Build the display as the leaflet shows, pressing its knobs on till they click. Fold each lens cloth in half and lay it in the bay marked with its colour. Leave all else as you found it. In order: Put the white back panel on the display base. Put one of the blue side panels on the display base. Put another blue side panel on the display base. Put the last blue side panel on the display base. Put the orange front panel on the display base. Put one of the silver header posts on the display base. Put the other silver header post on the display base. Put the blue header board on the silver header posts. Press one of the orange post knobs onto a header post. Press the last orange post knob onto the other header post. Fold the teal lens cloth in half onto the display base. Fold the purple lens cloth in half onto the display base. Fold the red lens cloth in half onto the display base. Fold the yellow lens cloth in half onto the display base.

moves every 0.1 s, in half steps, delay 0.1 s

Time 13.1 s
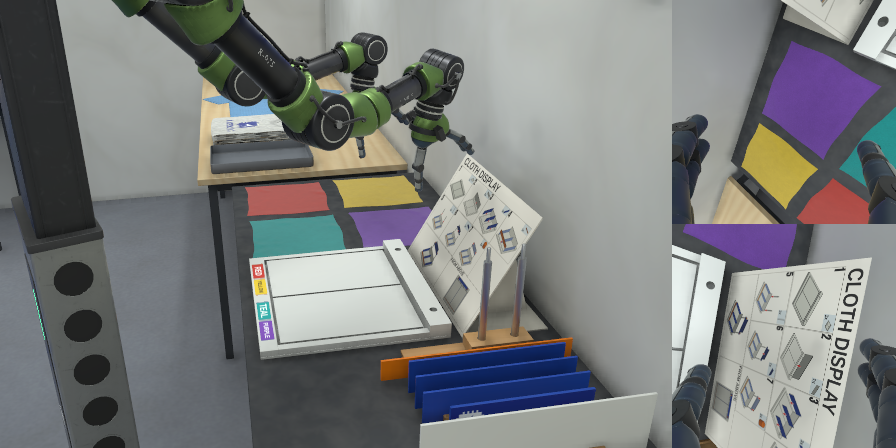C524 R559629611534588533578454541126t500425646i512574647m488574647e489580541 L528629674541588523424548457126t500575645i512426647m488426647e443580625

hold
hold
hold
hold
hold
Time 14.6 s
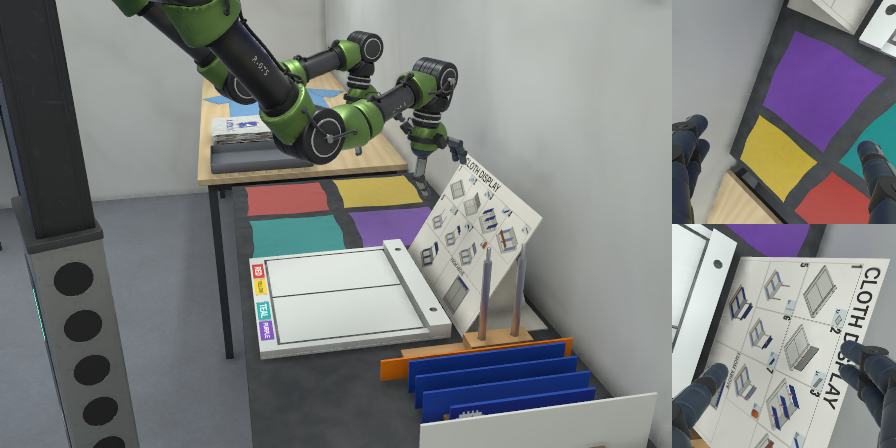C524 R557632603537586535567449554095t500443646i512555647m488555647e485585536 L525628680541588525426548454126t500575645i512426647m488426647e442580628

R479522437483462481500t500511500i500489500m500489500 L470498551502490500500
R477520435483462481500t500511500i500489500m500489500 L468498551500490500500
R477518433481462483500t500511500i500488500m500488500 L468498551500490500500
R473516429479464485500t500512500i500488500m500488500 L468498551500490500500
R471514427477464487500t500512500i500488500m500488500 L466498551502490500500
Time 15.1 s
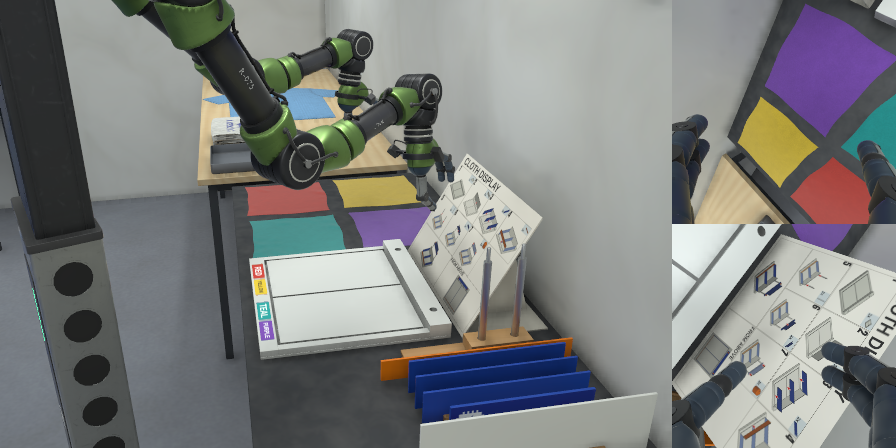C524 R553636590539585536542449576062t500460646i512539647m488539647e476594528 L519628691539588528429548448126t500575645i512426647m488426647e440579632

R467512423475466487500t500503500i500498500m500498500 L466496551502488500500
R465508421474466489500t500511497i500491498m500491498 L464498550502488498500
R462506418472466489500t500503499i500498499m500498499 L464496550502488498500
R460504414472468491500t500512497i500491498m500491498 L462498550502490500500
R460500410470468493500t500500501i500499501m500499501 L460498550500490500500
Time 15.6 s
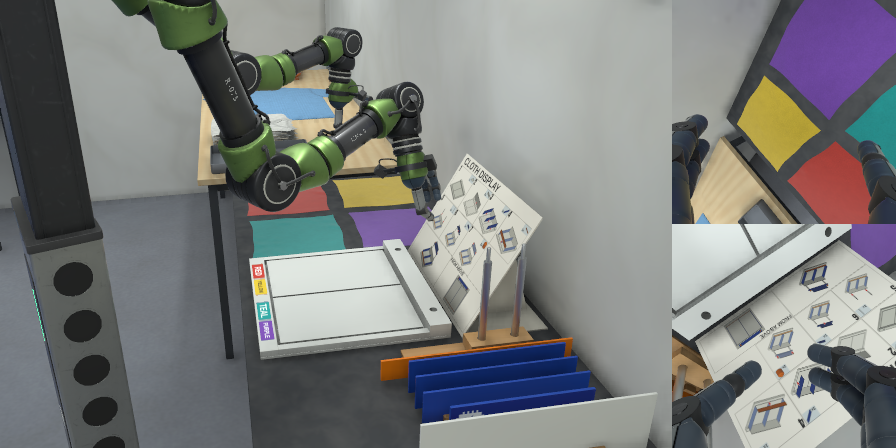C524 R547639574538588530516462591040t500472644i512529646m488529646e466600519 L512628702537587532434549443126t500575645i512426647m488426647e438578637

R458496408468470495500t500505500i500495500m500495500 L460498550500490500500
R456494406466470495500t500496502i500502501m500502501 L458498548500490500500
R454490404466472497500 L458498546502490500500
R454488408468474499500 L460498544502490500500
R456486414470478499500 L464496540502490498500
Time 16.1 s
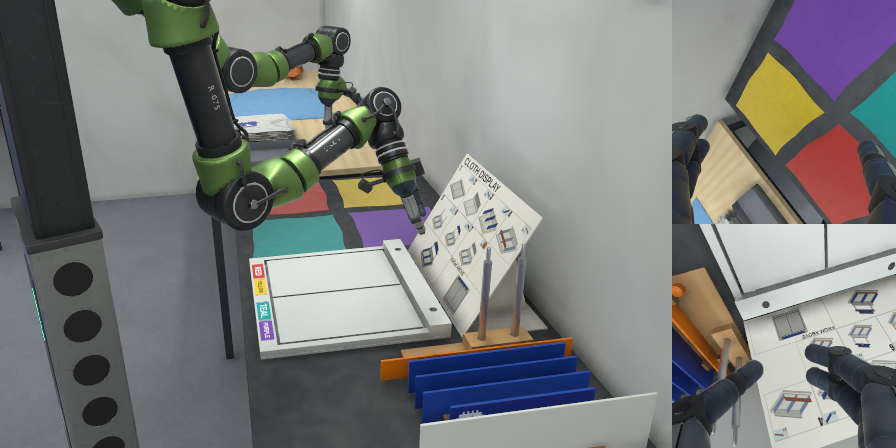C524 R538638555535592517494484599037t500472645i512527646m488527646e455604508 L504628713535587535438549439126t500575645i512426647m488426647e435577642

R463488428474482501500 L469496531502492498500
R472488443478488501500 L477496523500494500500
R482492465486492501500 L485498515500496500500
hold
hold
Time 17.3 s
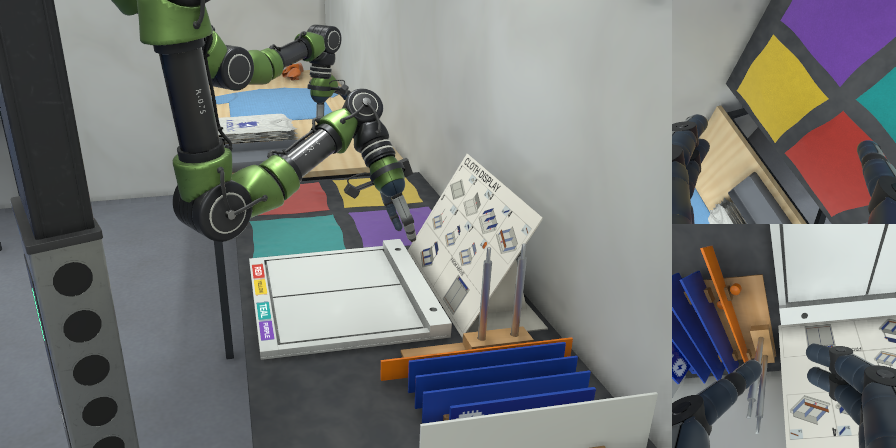C524 R531635542533594506483500599039t500472646i512528646m488528646e446605501 L499628719534587537442550436126t500575645i512426647m488426647e433576645

hold
hold
R505500484500500502500
R517500467500500506500
R528502443498498510500
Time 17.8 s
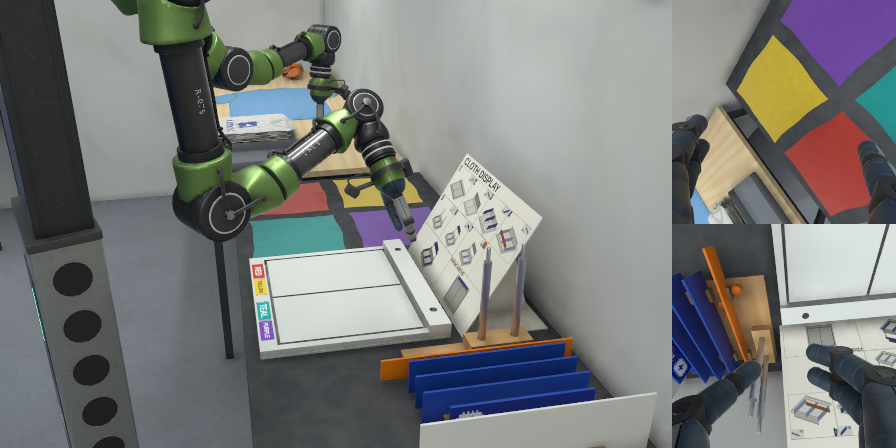C524 R532635541533594506483500599039t500472646i512528646m488528646e446605501 L498628719534587537442550436126t500575645i512426647m488426647e433576645

R539504424499496514500
R544506406499496516500
R548508396497496518500
R547510388497496518500
R547510384497494518500
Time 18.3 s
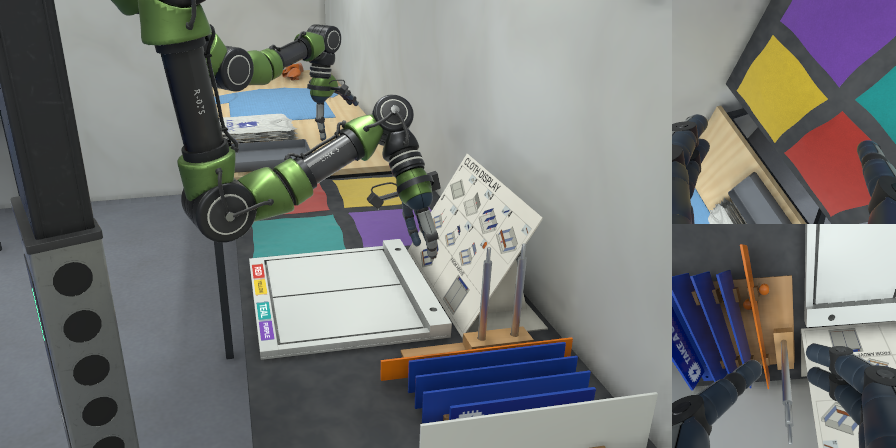C524 R540637524522597506480499598039t500472646i512528646m488528646e449605501 L499628719534587537442550436126t500575645i512426647m488426647e433576645

R543512382497494516500
R543512382497496514500
R543512382496498510500
R543514384496500508500
R547512386496502504500
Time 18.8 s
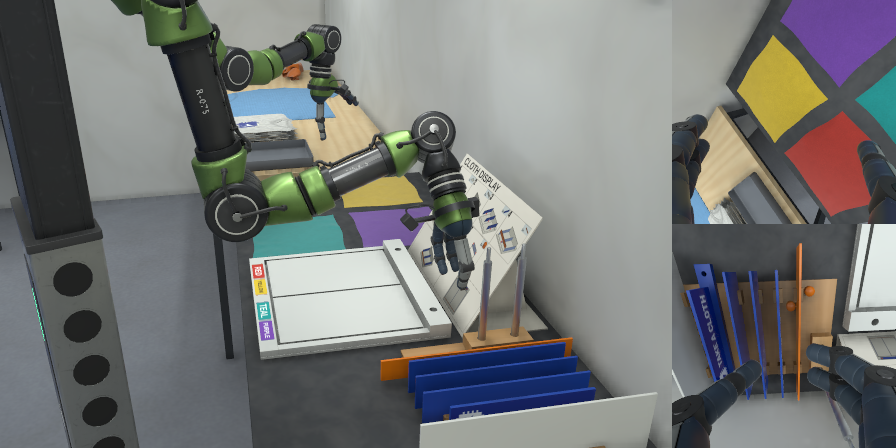C524 R550640500511599505478498597039t500472646i512528646m488528646e456604500 L499628719534587537442550436126t500575645i512426647m488426647e433576645

R549512388496504500500
R553514390496506496500
R555518394496508494500
R556526396494510496500
R556534398494510500500
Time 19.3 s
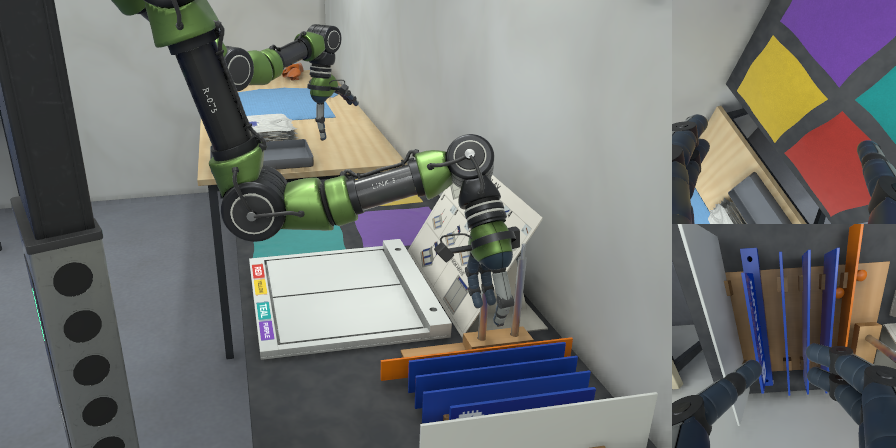C524 R561643477510599502481500598039t500472646i512528646m488528646e465603497 L499628719534587537442550436126t500575645i512426647m488426647e432576645

R552546400496508504500
R548554404496506506500
R542562414498502510500
R539562428499500512500
R532556449501496512500
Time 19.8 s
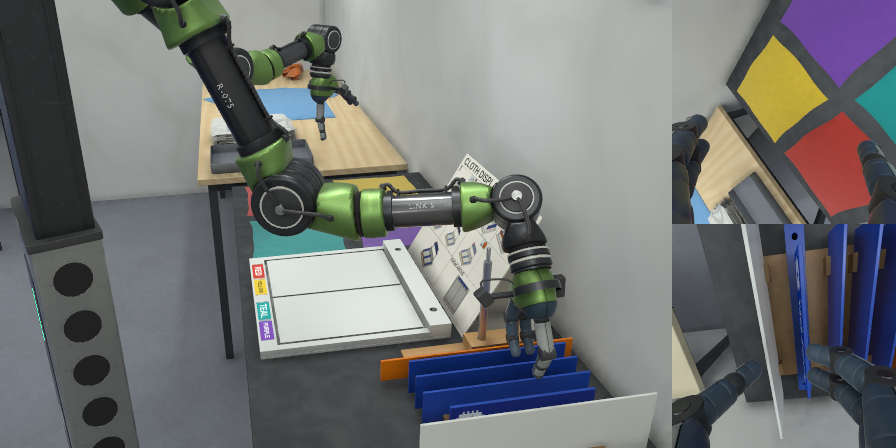C524 R571654457505600500485501599039t500472646i512528646m488528646e479598491 L499628719534587537442550436126t500575645i512426647m488426647e432576645

R523546467500496510500
R513528483
L496498500
R500502498
hold
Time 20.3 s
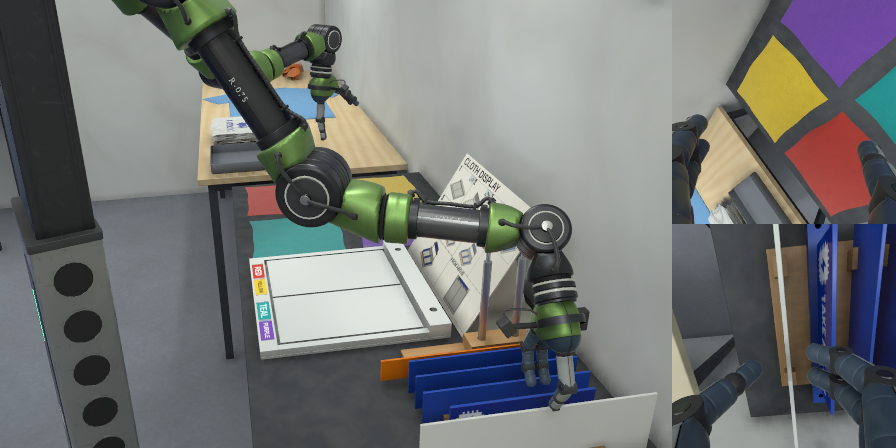C524 R576662452500600500483500599039t500472646i512528646m488528646e489592487 L499628718534587537442550436126t500575645i512426647m488426647e432576645

hold
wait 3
R498498502
hold
hold
hold
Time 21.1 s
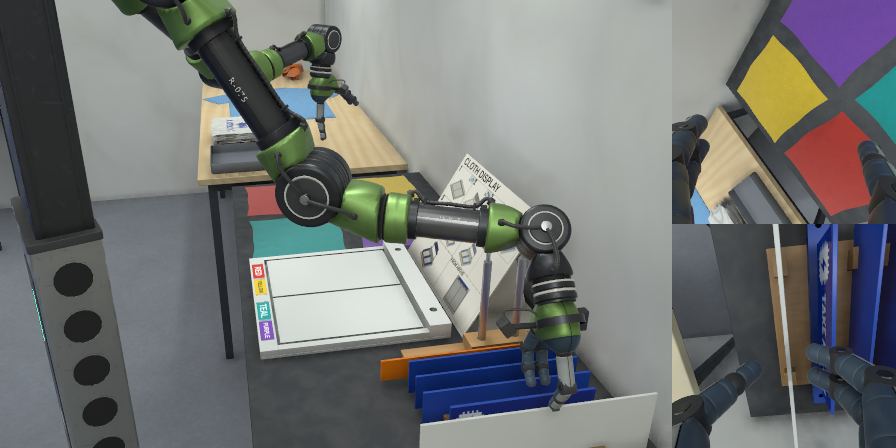C524 R576662452500600500483500599039t500472646i512528646m488528646e489592487 L499628719534587537442550436126t500575645i512426647m488426647e432576645

R498504500t500505500i500496500m500496500
R498512500
R498522500t500505500i500495500m500495500
R498530502t500504500i500496500m500496500
R498536502t500501500i500499500m500499500
R498540502t500506498i500496499m500496499
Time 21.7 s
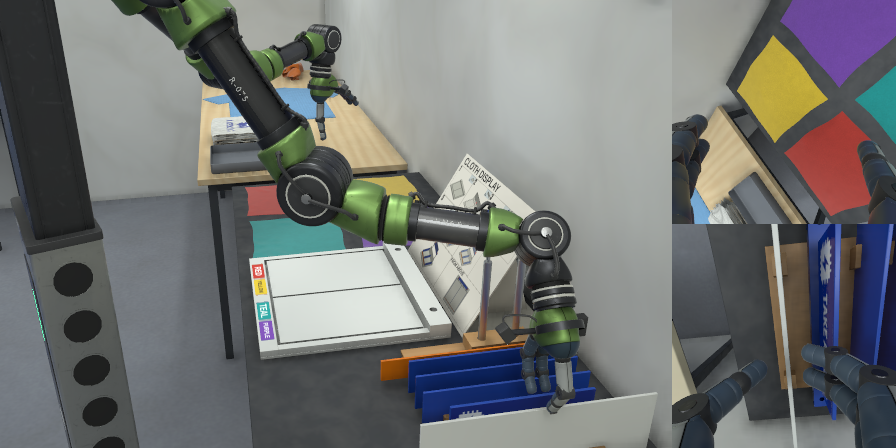C524 R576665452500600500483500599029t500477646i512523646m488523646e490592487 L499628719534587537442550436126t500575645i512426647m488426647e432576645

R498540502t500501500i500497500m500497500
R498536502500498498500t500505498i500497499m500497499
R496530502t500510497i500493498m500493498
R496522502t500501500i500499500m500499500
R496512502t500496501i500501501m500501501
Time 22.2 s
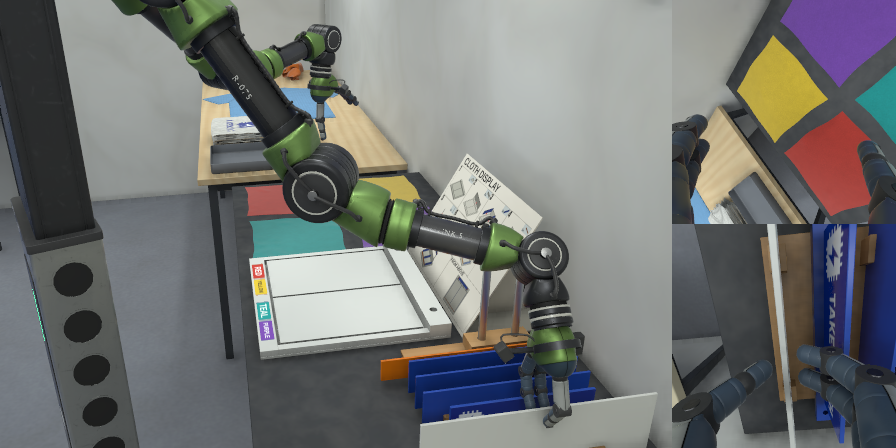C524 R576673452500600500483500598019t500483644i512519645m488519645e492591487 L499628719534587537442550436126t500575645i512426647m488426647e432576645

hold
Rt500496501
R498500500
hold
hold
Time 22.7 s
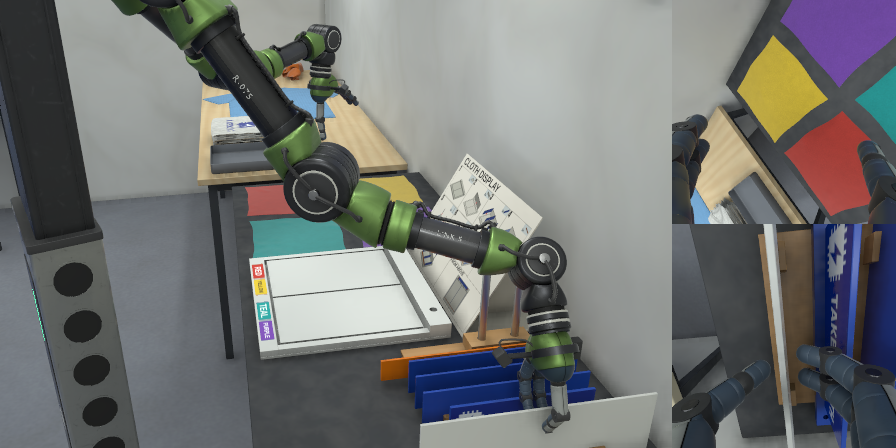C524 R576675453500600500482500598023t500479645i512519646m488519646e492590487 L499628719534587537442550436126t500575645i512426647m488426647e432576645

hold
Rt500504500i500496500m500496500
hold
Rt500504500i500496500m500496500
Rt500504500i500496500m500496500
Rt500504500i500496500m500496500
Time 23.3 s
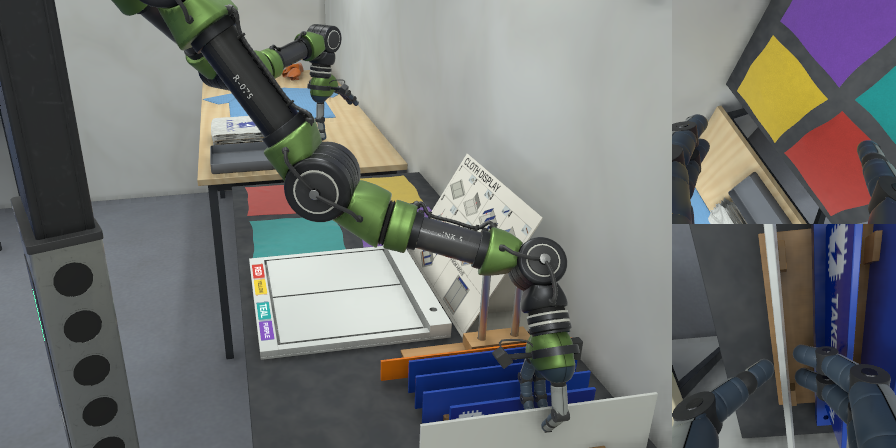C524 R576675453500600500482500598016t500483645i512516646m488516646e492590487 L499628719534587537442550436126t500575645i512426647m488426647e432576645

Rt500504500i500496500m500496500
Rt500504500i500496500m500496500
Rt500504500i500496500m500496500
Rt500504500i500496500m500496500
Rt500504500i500495500m500495500
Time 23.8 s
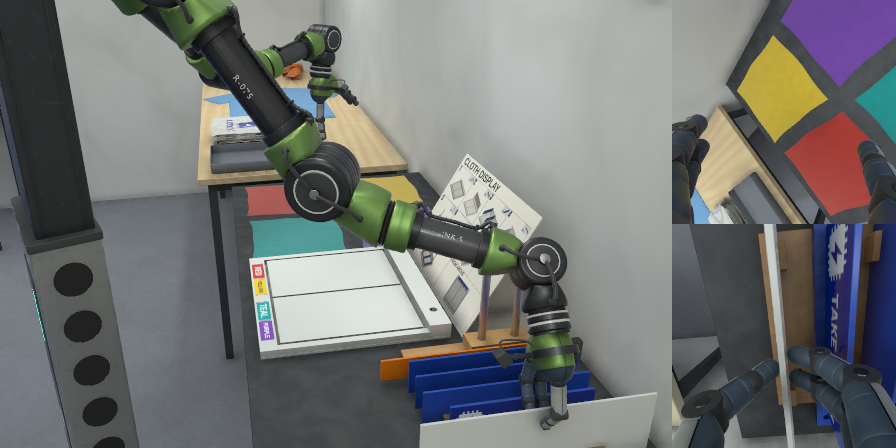C524 R576675453500600500482500598005t500488645i512511646m488511646e492590487 L499628719534587537442550436126t500575645i512426647m488426647e432576645

Rt500499500i500495500m500495500
Rt500504498i500497498m500497498
Rt500514493i500491495m500491495
Rt500523488i500486492m500486492
Rt500523487i500484492m500484492
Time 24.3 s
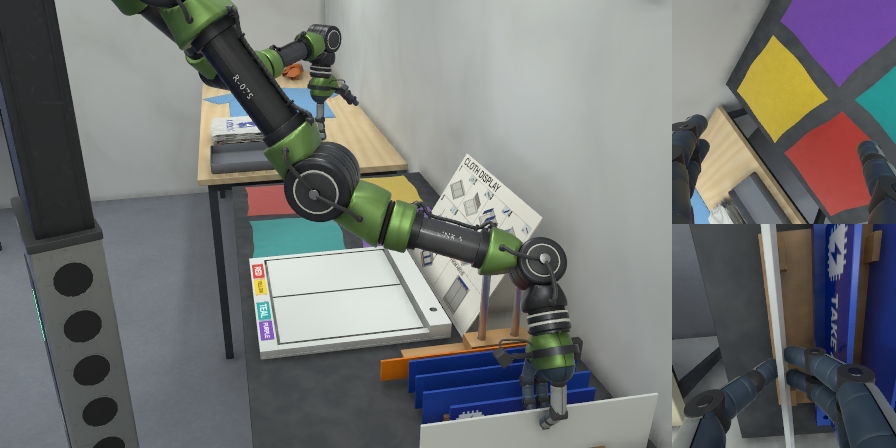C524 R576675453500600500482500598001t500490645i512508646m488508646e492590487 L499628719534587537442550436126t500575645i512426647m488426647e432576645

Ri500483492m500483492
hold
Rt500520489
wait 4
R496494498
hold
hold
hold
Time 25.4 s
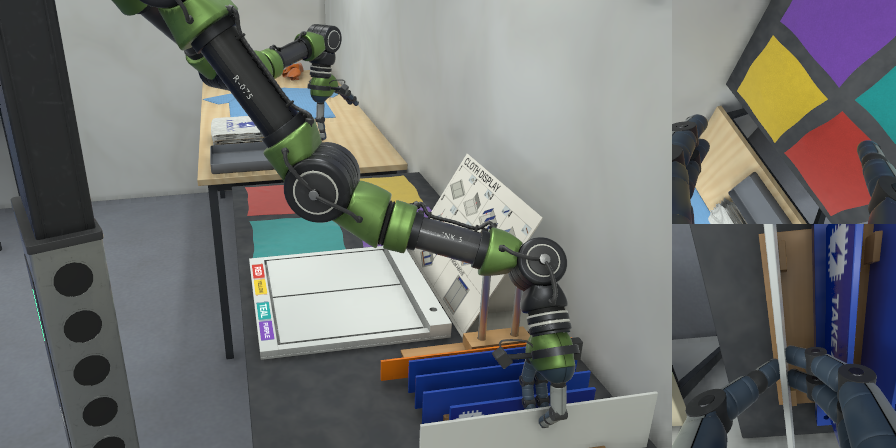C524 R576675452500600500482500598000t500492644i512508646m488508646e492590487 L499628719534587537442550436126t500575645i512426647m488426647e432576645

R496480500
R498462500
R498438500
R496418500
R488400503500498500500
R476394507500496500500
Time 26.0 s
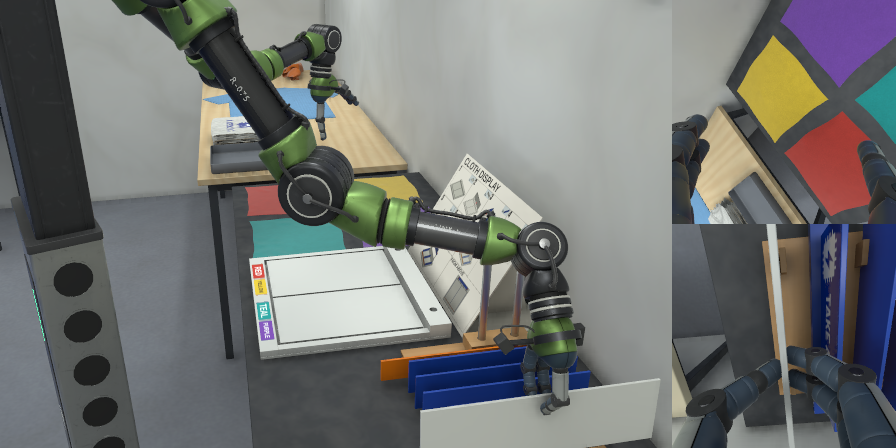C524 R576667452500600500482500598000t500492644i512508646m488508646e489592487 L499628718534587537442550436126t500575645i512426647m488426647e432576645

R451408516500490502500
R423430525500484502500
R401458530500480502500
R389476535500478500500
R385488537500476500500
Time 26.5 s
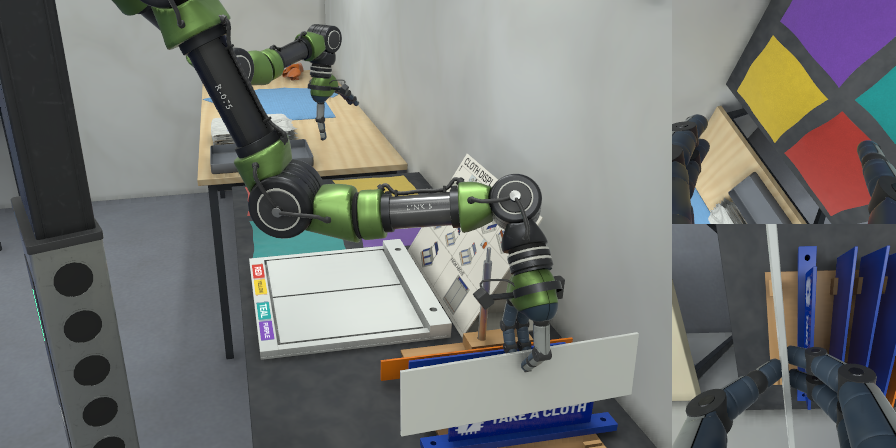C524 R565650456500600500475500597000t500492644i512508646m488508646e476599490 L499628718534587537442550436126t500575645i512426647m488426647e432576645

R388494541500476500500
R392496549500474502500
R398498558500472502500
R407500570502468502500
R415502582502466500500
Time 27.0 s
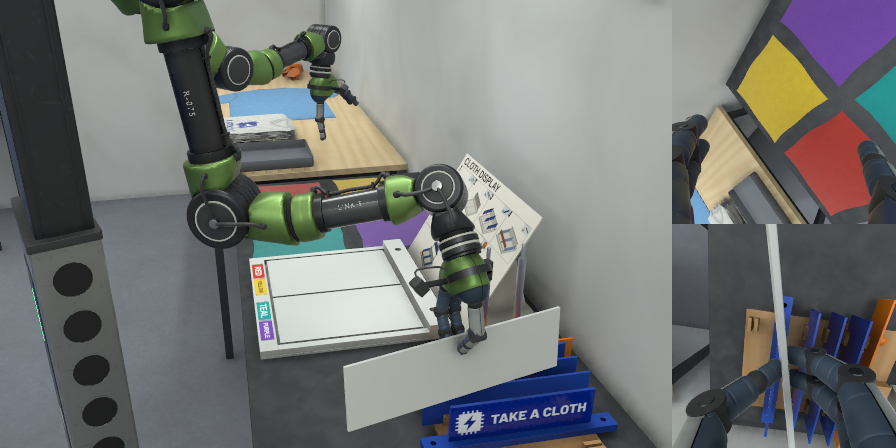C524 R542649465500600499458501591000t500492644i512508646m488508646e450605496 L498628719534587537442550436126t500575645i512426647m488426647e432576645

R424502589502464500500
R432502595500464500500
R440504601500464500500
R448504604502462500500
R455506608502462500500
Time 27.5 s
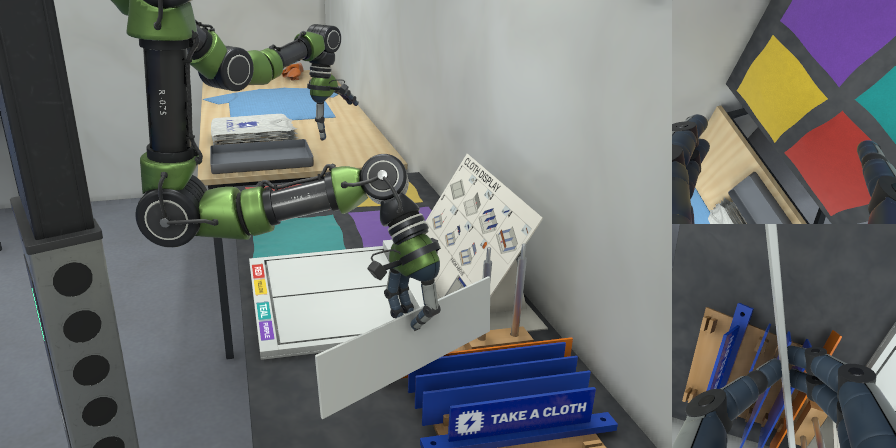C524 R527650484500600499436501577000t500492644i512508646m488508646e430605497 L498628719534587537442550436126t500575645i512426647m488426647e433576645

R461506610502462502500
R465506612502464502500
R469506611502464500500
R473506613502464500500
R477508615502464500500
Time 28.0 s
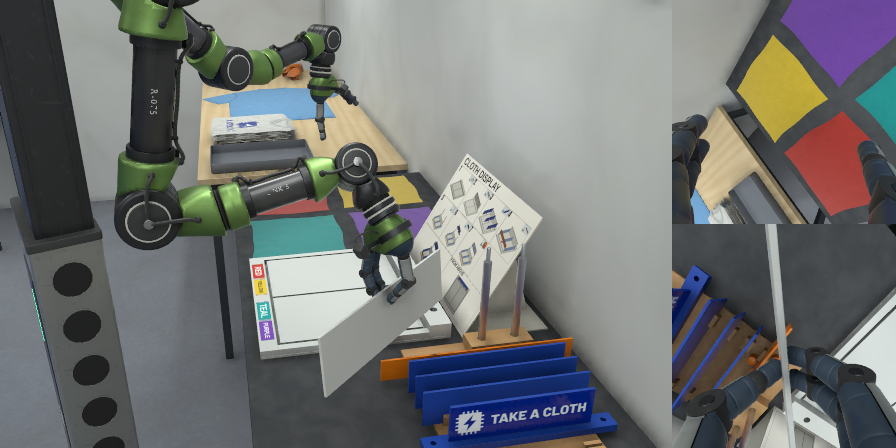C524 R519651507500600499418500557000t500492644i512508646m488508646e422603491 L498628719534587537442550436126t500575645i512426647m488426647e433576645

R483508617502466502500i500482491m500482491
R491508616502466502500
R497508616502466500500
R503508618502468500500
R507508618502468500500
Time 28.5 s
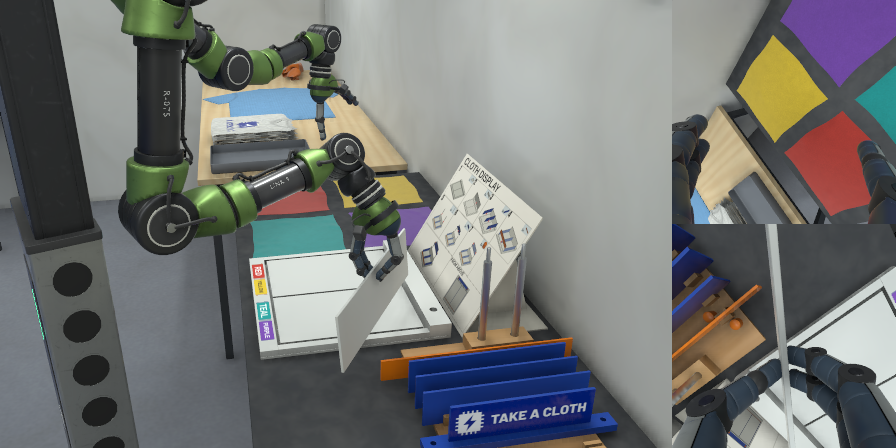C524 R516653531500600499406500535000t500492644i512508646m488508646e429604488 L498628719534587537442550436126t500575645i512426647m488426647e433576645

R513506618502470500500
R519506615502470500500
R521508615502472500500
R523508613502472500500
R525508613502472500500
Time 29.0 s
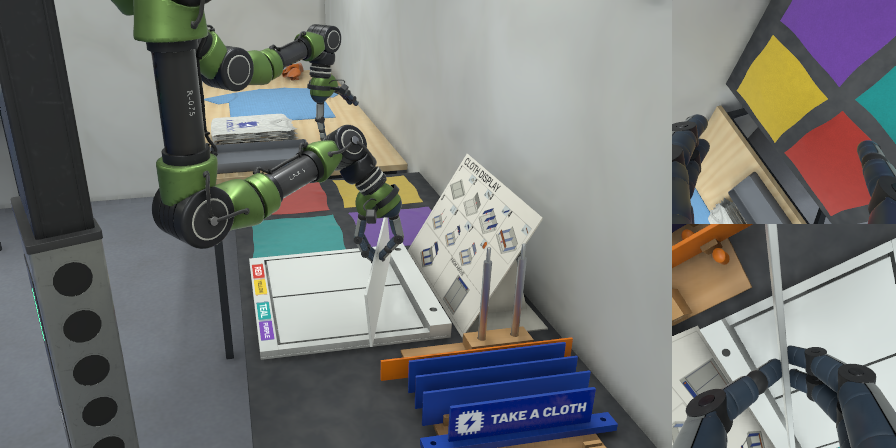C524 R519655556500600499401500514000t500492644i512508646m488508646e441606496 L498628719534587537442550436126t500575645i512426647m488426647e433576645

R527510613502472500500
R527512611502472500500
R529516611502472500500
R531522605502474500500
R536532587500480500500
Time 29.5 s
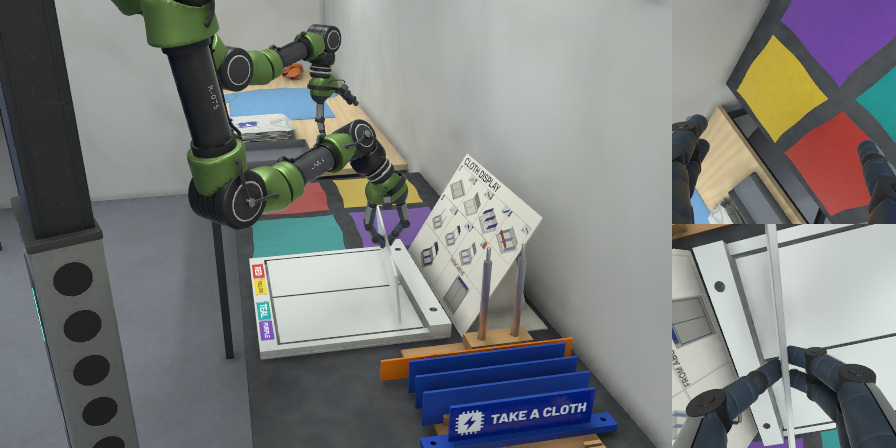C524 R525659580500600500400500493000t500492644i512508646m488508646e453604511 L498628719534587537442550436126t500575645i512426647m488426647e432576645

R537544562500486500500
R534546535502492500500
R527542515
R518526503t500519490
R508512498
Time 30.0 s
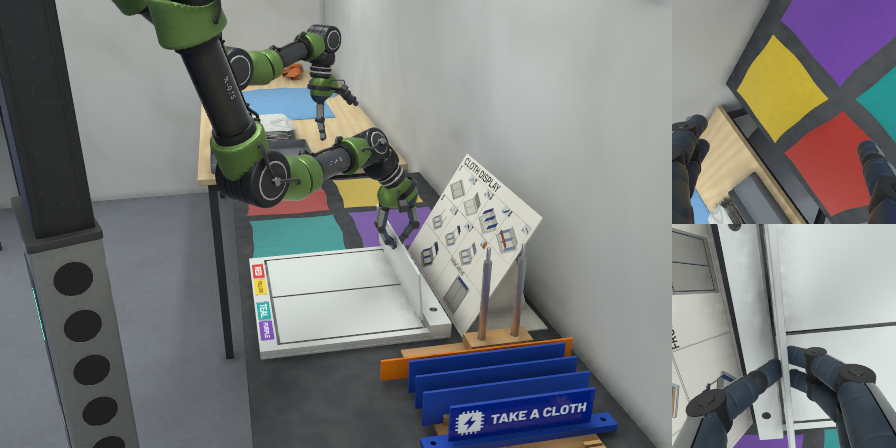C524 R532668593499600499401499483000t500492644i512508646m488508646e461600522 L499628719534587537442550436126t500575645i512426647m488426647e432576644

R502502496
hold
hold
hold
hold
R500498496
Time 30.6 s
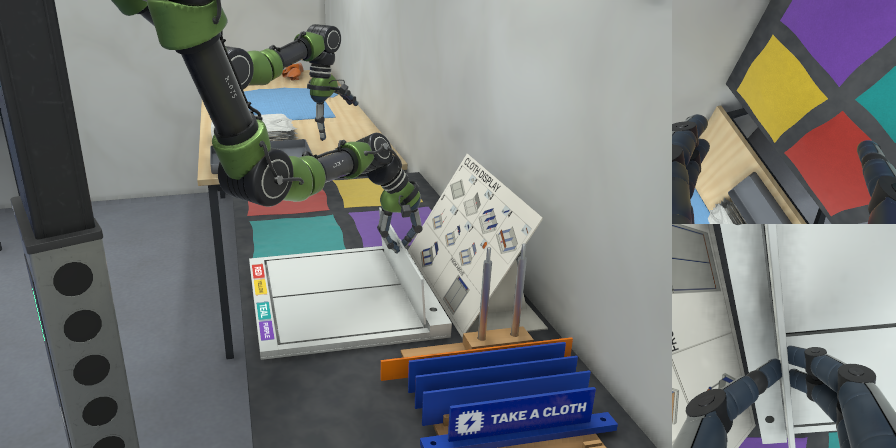C524 R533669593499600500401499483000t500492644i512508646m488508646e462600523 L498628719534587537442550436126t500575645i512426647m488426647e432576644

R500500494
hold
R500498496
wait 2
R500498498
R502498500500500502500
R504500500498500504500
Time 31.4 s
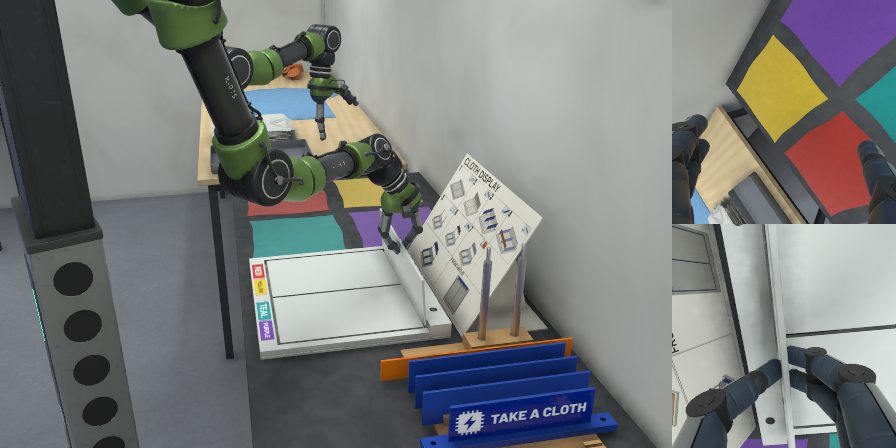C524 R533670593499600500401499483000t500492644i512508646m488508646e462600523 L498628719534587537442550436126t500575645i512426647m488426647e432576644

R504500502498500506500
R506502502498500506500
R506502504500500506500
R506502504500498506500
R506502502498498508500
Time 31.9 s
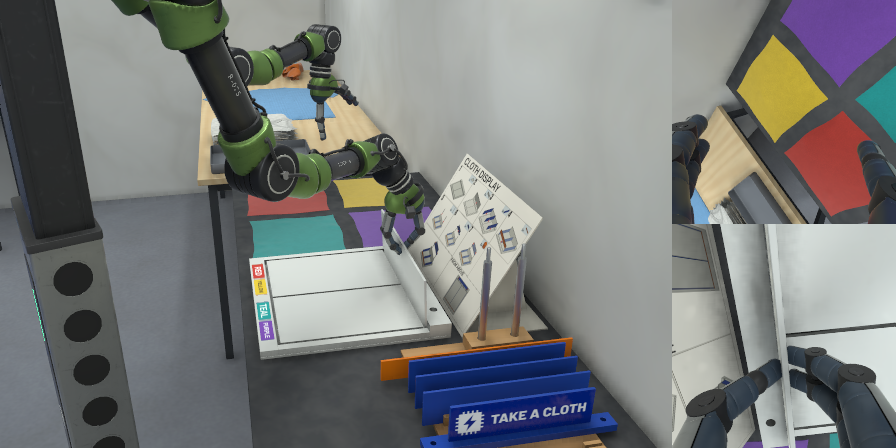C524 R534671594495600499402495483000t500492644i512508646m488508646e465598525 L498628719534587537442550436126t500575645i512426647m488426647e432576644

R506500502
hold
R502498498500500502500
hold
hold
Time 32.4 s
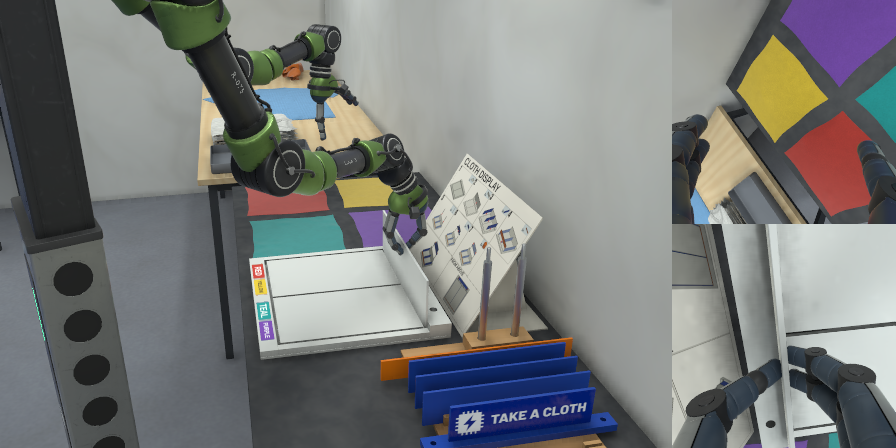C524 R535671594492600498402492482000t500492644i512508646m488508646e467597527 L498628719534587537442550436126t500575645i512426647m488426647e432576644

hold
R498498498
hold
R498500498
R500502498502500500500
R500504498
R500506498
R498508498
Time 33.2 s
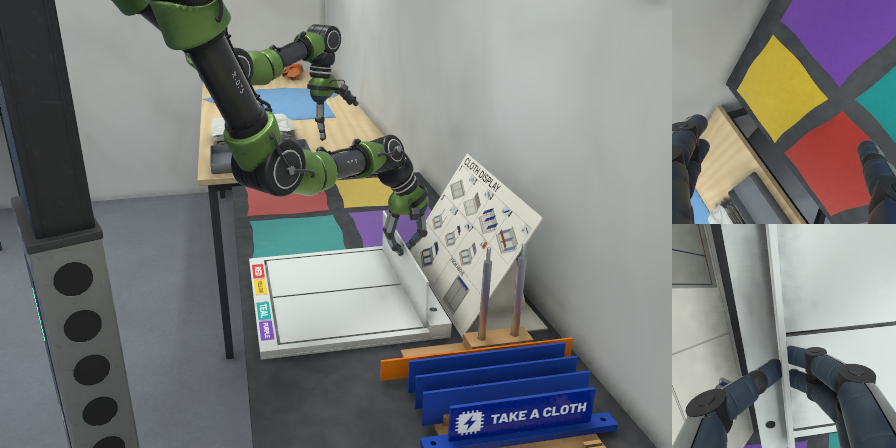C524 R535672595491600499402491482000t500492644i512508646m488508646e467597527 L498628719534587537442550436126t500575645i512426647m488426647e432576644

R498508498
R498508498
R500508496
R500508496
R500506496t500518491i500481490m500482490
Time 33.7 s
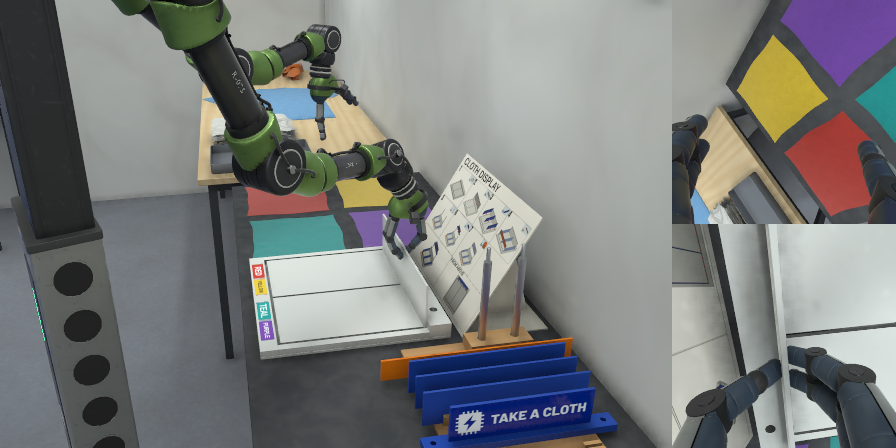C524 R535675595491600499402491482000t500492644i512508646m488508646e468597528 L498628719534587537442550436126t500575645i512426647m488426647e432576644

R500504498
R498502498
hold
R498502496
hold
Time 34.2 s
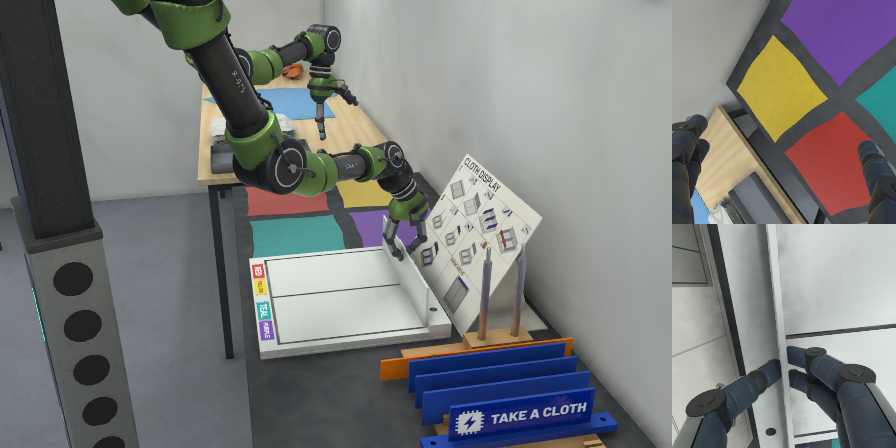C524 R535675595492600499402492482000t500492644i512508646m488507646e468596528 L498628719534587537442550436126t500575645i512426647m488426647e432576644

hold
hold
R498504496
R498506496
R498508496
hold
R498510496
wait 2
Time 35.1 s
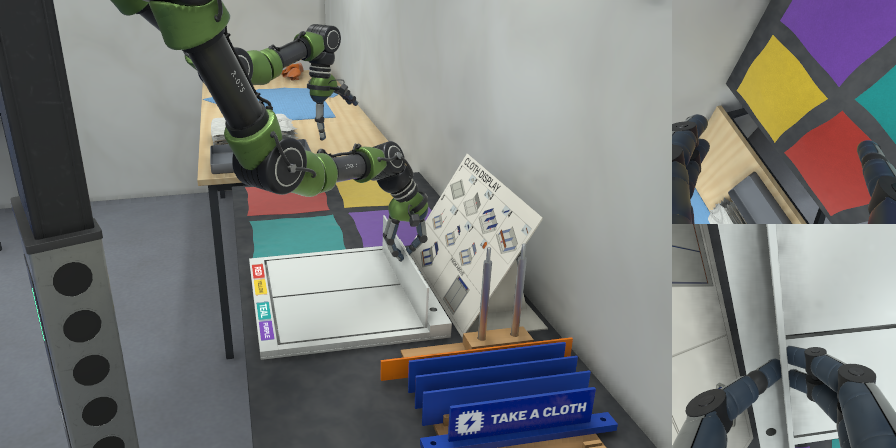C524 R535676595492600499402492482000t500492644i512508646m488507645e468596528 L498628719534587537442550436126t500575645i512426647m488426647e432576645

hold
Rt500509496i500490496m500491496
R498508496t500499500i500499500m500499500
R498506496t500498500i500501500m500501500
R498502496t500497500i500503500m500502500
Rt500497500i500504500m500504500
R498496496t500494500i500506500m500506500
Rt500494501i500506501m500506501
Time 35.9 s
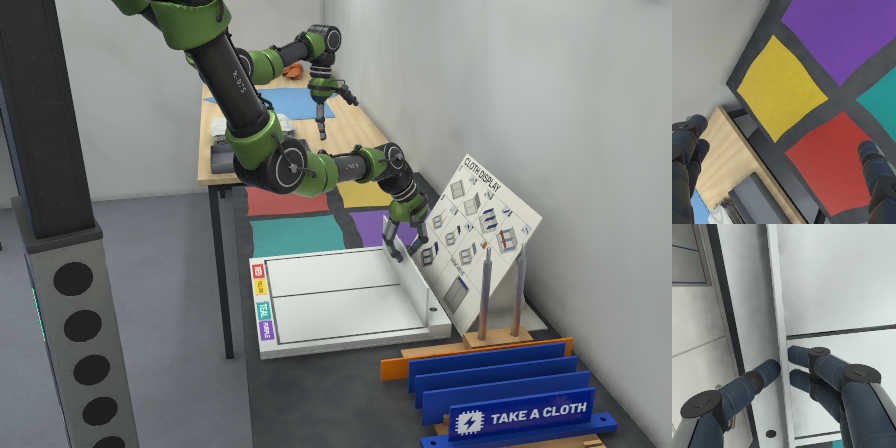C524 R536676595491600499402491482006t500488644i512511646m488511646e468596528 L499628719534587537442550436126t500575645i512426647m488426647e432576645

hold
hold
Rm500502500
R500498498
hold
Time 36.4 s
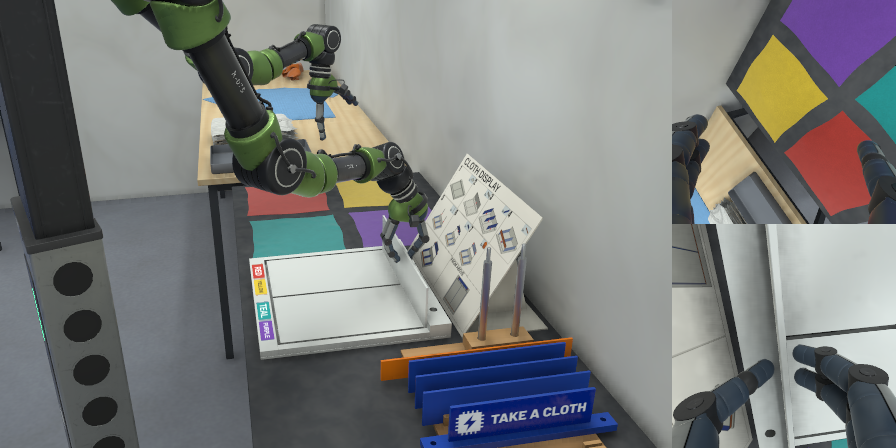C524 R535676595492600499402491482016t500483645i512516647m488516647e468597528 L498628719534587537442550436126t500575645i512426647m488426647e432576644

hold
R498480498
R498462496
R498436496500502502500
R494426494502506504500
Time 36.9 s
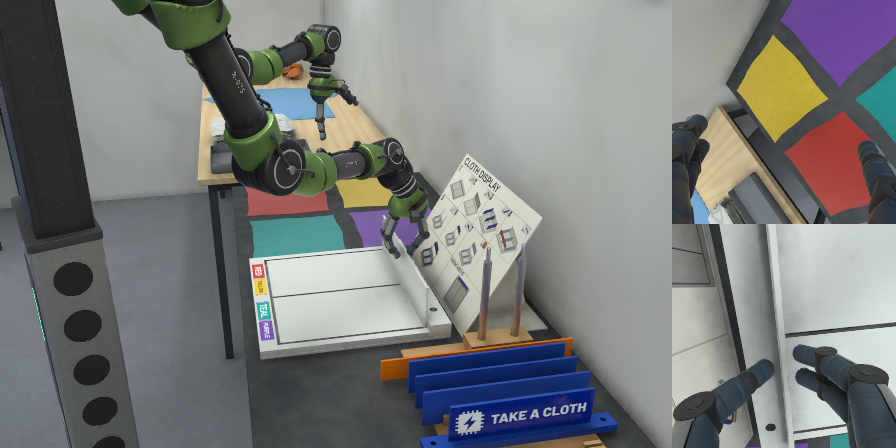C524 R535672594492600499402491482017t500483645i512516647m488517646e467597528 L498628719534587537442550436126t500575645i512426647m488426647e432576644

R481444485506516508500
R467474473511530512500
R456496466515538515500
R454502464517544515500
R456502464517544515500
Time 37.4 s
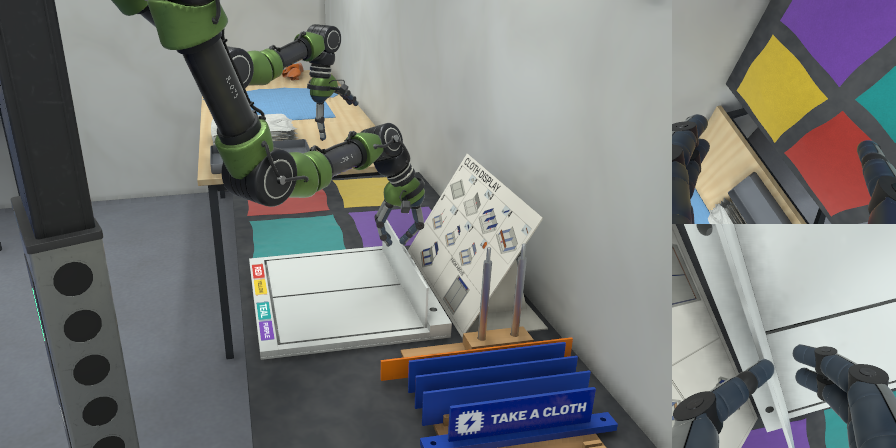C524 R530664591485599507401485498017t500483645i512516647m488517646e464599522 L498628719534587537442550436126t500575645i512426647m488426647e432576644

R460502464517546515500
R464500465517546515500
R467498467515546515500
R469496467515546515500
R471494467515546513500
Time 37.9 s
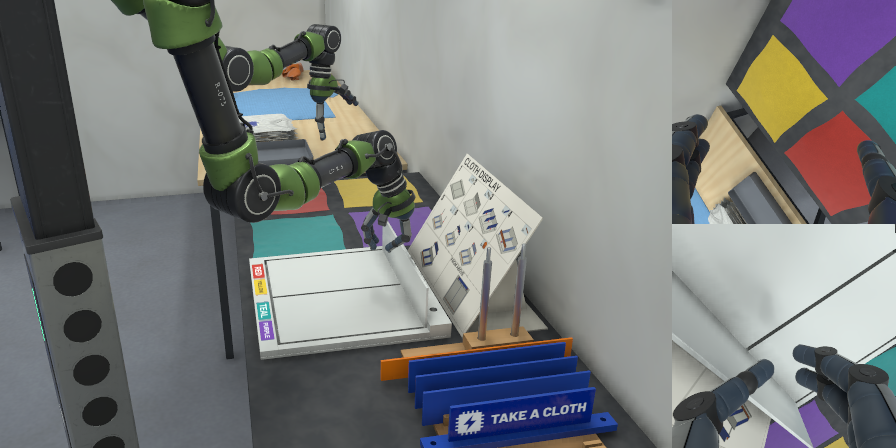C524 R522665585480595525408474528017t500483645i512516647m488517646e457603514 L498628719534587537442550436126t500575645i512426647m488426647e432576645

R475494467515546513500
R477492469515546513500
R481490469513546513500
R485490471513546513500
R487488473513546513500
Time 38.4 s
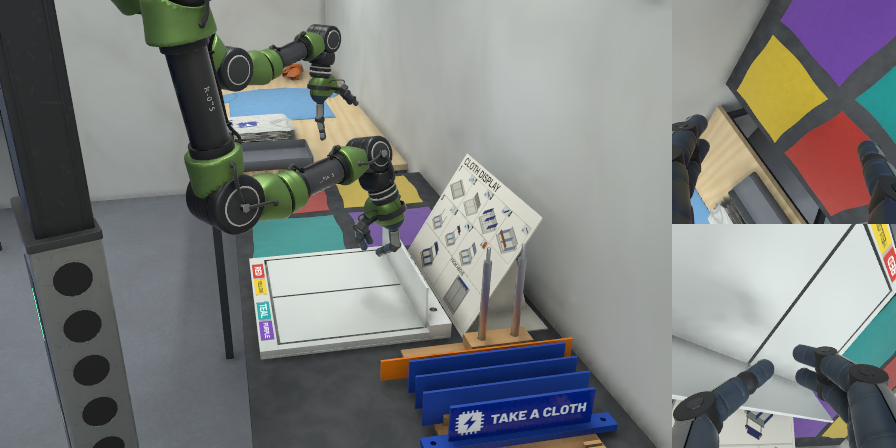C524 R517663579483590541425461553017t500483645i512516647m488517646e451605506 L498628719534587537442550436126t500575645i512426647m488426647e432576645

R491488472513546513500
R495488472513546513500
R497490472513546511500
R501488474513548511500
R503490474511548512500
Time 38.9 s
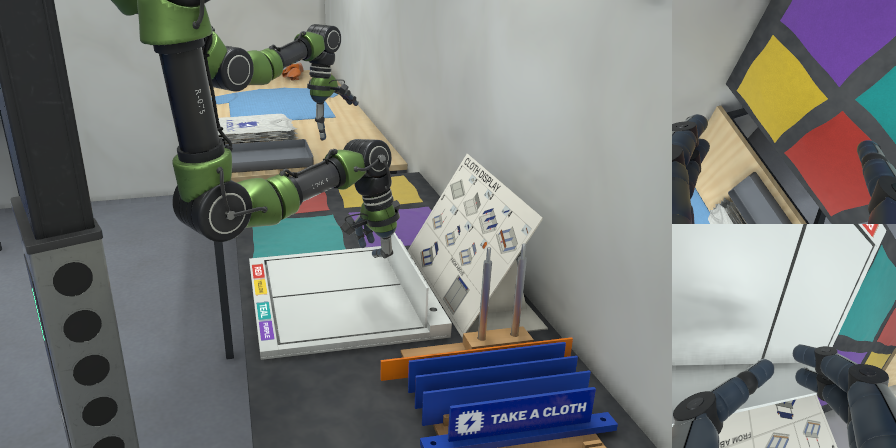C524 R516661574491584553450450570017t500483645i512516647m488517646e446605501 L498628719534587537442550436126t500575645i512426647m488426647e432576645

R507490476511548514500
R511492476511546514500
R513492477511546512500
R519492477509548512500
R521494477509548512500
